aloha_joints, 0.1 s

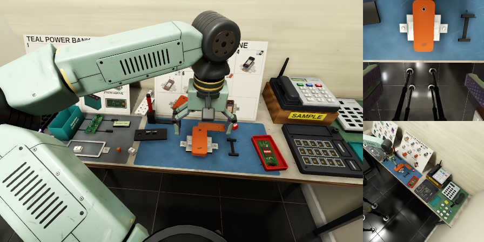R joints -65 111 66 126 58 96 114, 560 -31 959, 0 0 -100, -2 -100 0, 120. Torso joints 589. Base. Head 4 45. Camera 237 5 1321, 70 5 -71, 6 -100 0
[-1.136, 1.941, 1.146, 2.197, 1.019, 1.669, 1.988, 1.00, 0.589, 0.000, 0.000, 0.000, 0.065, 0.790]

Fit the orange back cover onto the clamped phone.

done
